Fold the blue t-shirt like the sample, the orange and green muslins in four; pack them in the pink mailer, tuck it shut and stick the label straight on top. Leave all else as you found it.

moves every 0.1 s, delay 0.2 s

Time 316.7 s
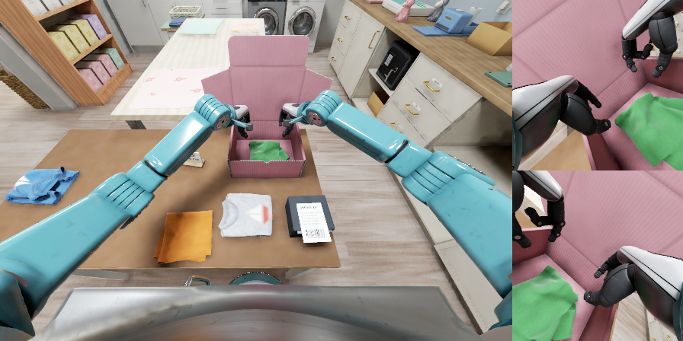C554 R526609377480597514480482596021t515522624i515572625m506543574e591571294 L491608374520597515482519404017t515475624i516430625m507457574e429585291 E500554

R502494496 L497494499
R501497498 L498497500
R501499500e502495502 L499499500
Re502496501
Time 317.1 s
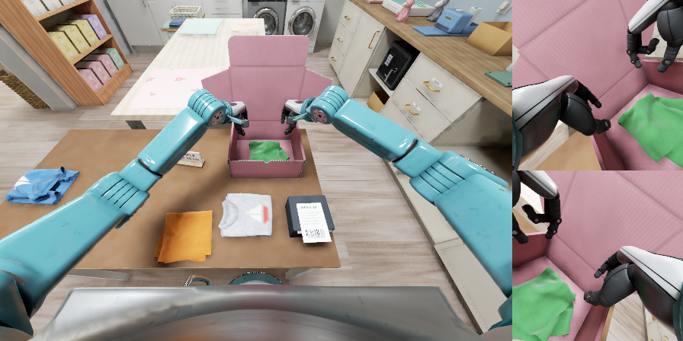C554 R527606376480597515480482596021t515522624i515572625m506543574e593571294 L489606373520597515481519404017t515475624i516430625m507457574e427585291 E500554

hold
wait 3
R499500500
hold
R499500500
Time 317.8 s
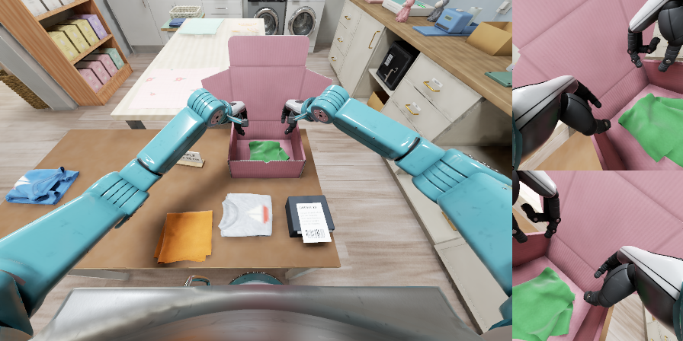C554 R527606376480597515480482596021t515522624i515572625m506543574e593570294 L489606373520597515481519404017t515475624i516430625m507457574e427585291 E500554

hold
hold
hold
R499500499499498499500 L498499498500502501500
R498500497499496498500 L495497497500504502500
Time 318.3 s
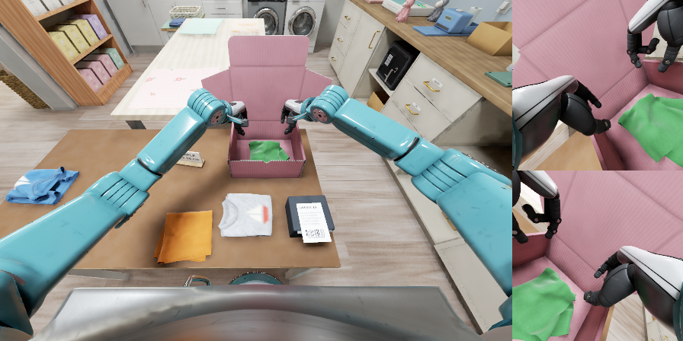C554 R527606376480597514480482596021t515522624i515572625m506543574e593570294 L489606373520597515481519404017t515475624i516430625m507457574e427585291 E500554

R496500496499493497500 L491494496500506502500
R495501495499491497500 L489493494500508502500
R494501493499490496500 L487492492501509503500
R492502492498488495500 L486491492501510503500
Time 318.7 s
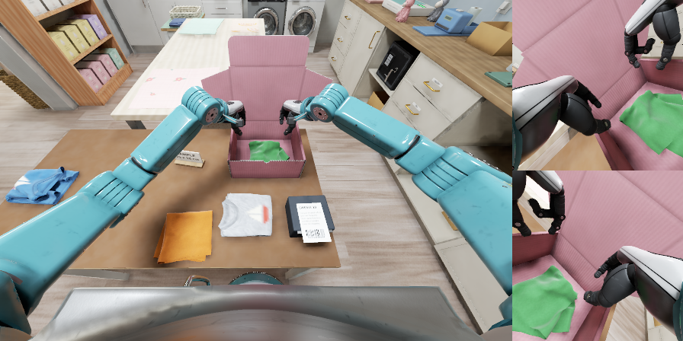C554 R525606374483598511469484594021t515522624i515572625m506543574e593569295 L485603371518597514471518406017t515475624i516430625m507457574e423584291 E500554

R491502492498487495500 L486490492500511503500
R490503493498487495500 L486491492500511503500
R490504493497487495500 L487493493500510503500
R490504493497487496500 L487493493500509502500
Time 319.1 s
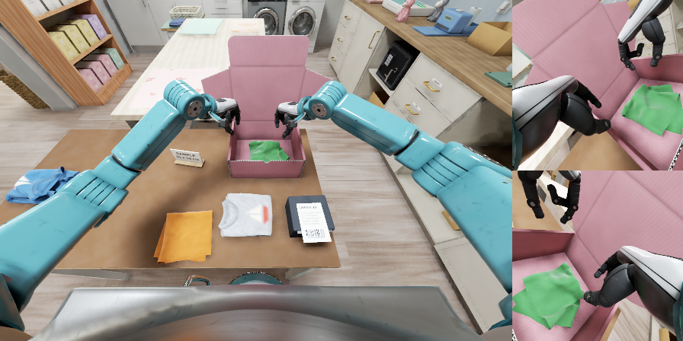C554 R522607370489599506451490587021t515522624i515572625m506543574e592567296 L479600367516598512456518412017t515475624i516430625m507457574e416581290 E500554

R489504493497487496500 L488494494500509502500
R489506492497487496500 L489494494500509502500
R487506492497486496500 L490494495499509501500
R486506493497485496500 L491495495499509501500
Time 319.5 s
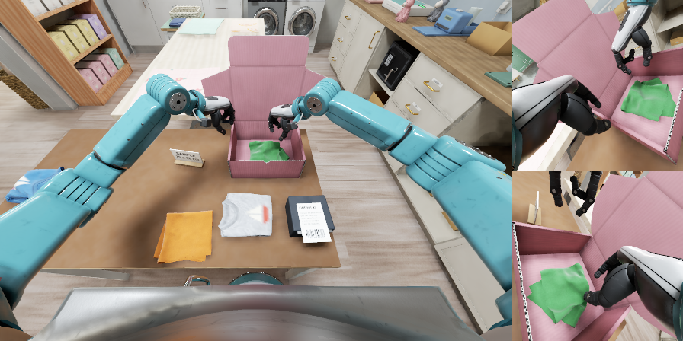C554 R518609367494600500437496578021t515522624i515572625m506543574e588565299 L475597365514598511446517418017t515475624i516430625m507457574e410579289 E500554

R484507493496484496500 L491496495500508501500
R482509493495484495500 L492496495500507500500
R480511493495483495500 L492496495500507500500
R479512493495483496500 L492496496500507500500
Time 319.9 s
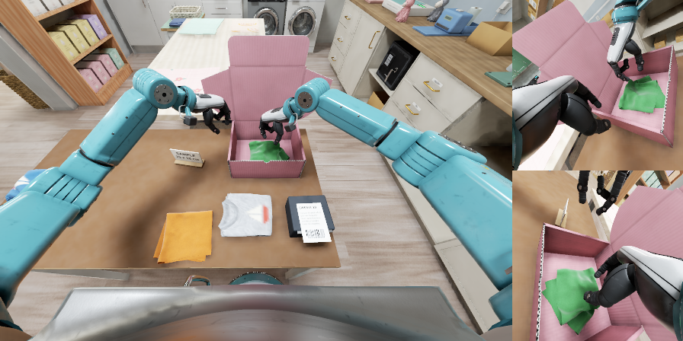C554 R511612364501600494421505561021t515522624i515572625m506543574e580564302 L471595362514599509436516425017t515475624i516430625m507457574e407577288 E500554

R480513492495484497500 L493496496500507500500
R482514493495485497500 L493497497500507501500
R485515493496487497500 L493497497499507501500
R487515494497489498500 L494498497499507500500
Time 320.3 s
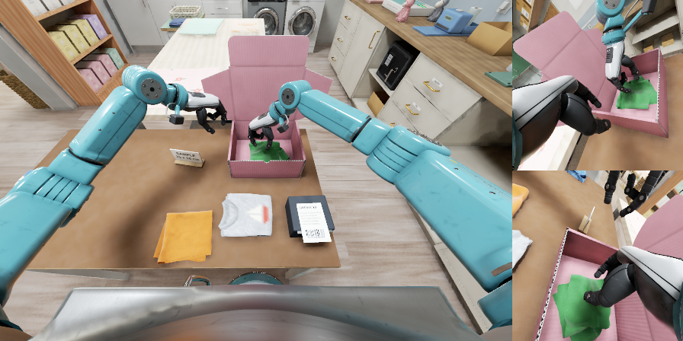C554 R503618361509599488409513540021t515522624i515572625m506543574e567564304 L468594361515599507429516432017t515475624i516430625m507457574e404575288 E500554

R492516494498493499500 L495499497499506500500
R496517495499497499500 L494500497499506500500
R499519496 L494499497499506501500
R500520497500500500500 L495500498499506501500
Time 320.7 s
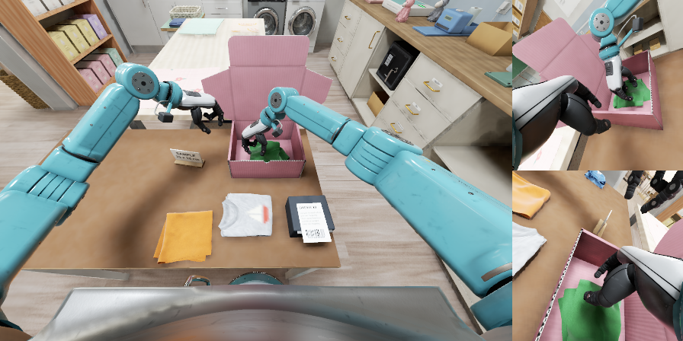C554 R500625358512598486406516529021t515522624i515572625m506543574e559566304 L466593359515599505423515438017t515475624i516430625m507457574e403574288 E500554

R502520497 L496500498498505500500
R503519498 L496500499498504500500
R503515498 L497500499498503500500
R503510499 L498500499499502500500
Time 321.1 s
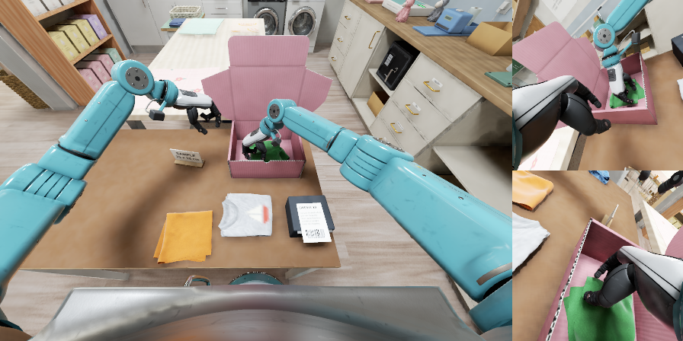C554 R500634357512598485406516529021t515522624i515572625m506543574e558569302 L464593358515599501418513445017t515475624i516430625m507457574e403573288 E500554

R502506500
hold
hold
hold
